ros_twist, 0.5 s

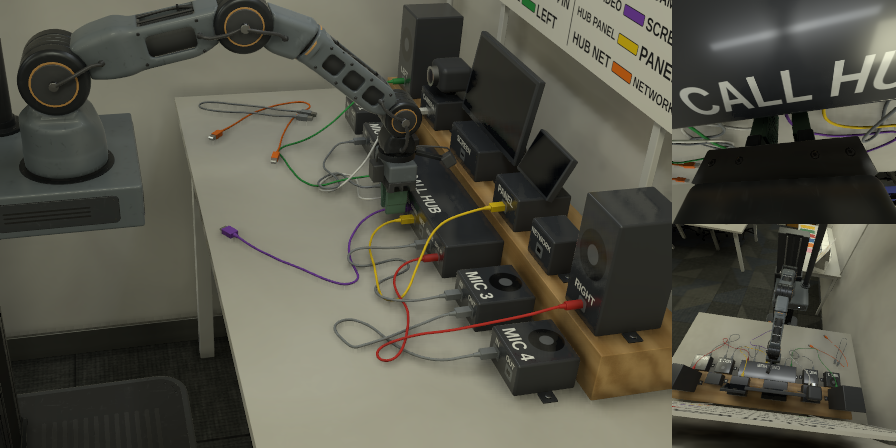R 648 -30 36, 2 -1 -100, -1 -100 1, 19. Base. Camera 131 -1450 889, 23 82 -51, 97 -25 4

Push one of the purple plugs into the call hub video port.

twist: {linear: {x: 0.006, y: 0.000, z: 0.006}, angular: {x: 0.00, y: 0.17, z: 0.01}}
gripper: {position: 0.000}
cmd_vel: {linear: {x: 0.000, y: 0.000}, angular: {z: 0.000}}
